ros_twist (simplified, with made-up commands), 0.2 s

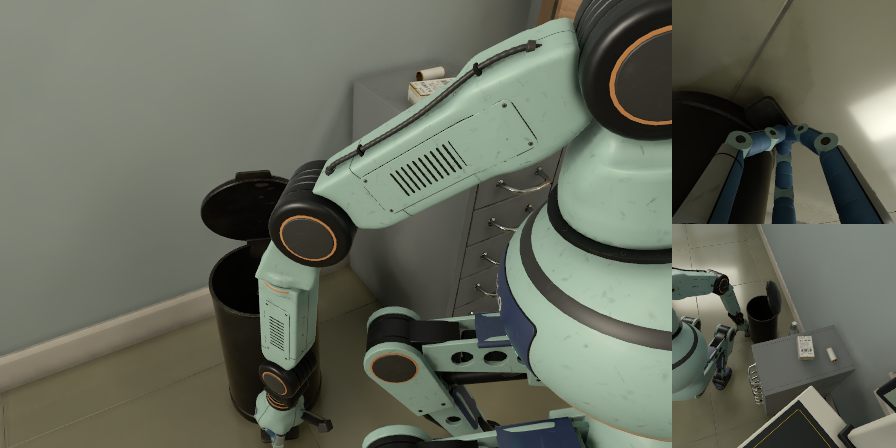R 376 -126 33, 16 -12 -98, 75 66 5, 0, tips 0 -5 145, 4 4 146, -6 3 147. Camera 226 451 1005, 4 -79 -61, -100 -5 0

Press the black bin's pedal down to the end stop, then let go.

twist: {linear: {x: 0.001, y: 0.002, z: 0.034}, angular: {x: 0.00, y: 0.00, z: 0.00}}
gripper: {position: 0.039}
thumb: {thumb_x: 0.000, thumb_y: 0.000, thumb_z: 0.000}
index: {index_x: 0.000, index_y: 0.000, index_z: 0.000}
middle: {middle_x: 0.000, middle_y: 0.000, middle_z: 0.000}
